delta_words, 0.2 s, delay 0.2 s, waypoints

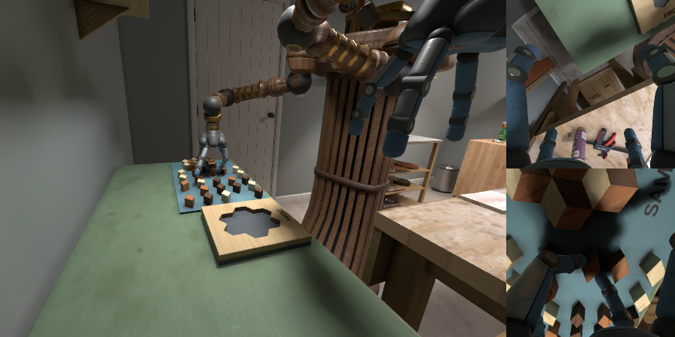R -175 331 1040, 0 100 0, 95 0 -30, 28, tips 0 -23 179, 146 0 157, 0 24 179, -146 0 158. L 246 42 315, 0 100 0, -59 0 81, 195, tips 0 110 179, 110 0 179, 0 -110 179, -110 0 179. Base. Camera 377, 1 30 95, 100 -4 0

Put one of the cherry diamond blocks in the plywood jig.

R up 5 close 16t500502499i493500506m500496498r505500505 L right 0 B500500500
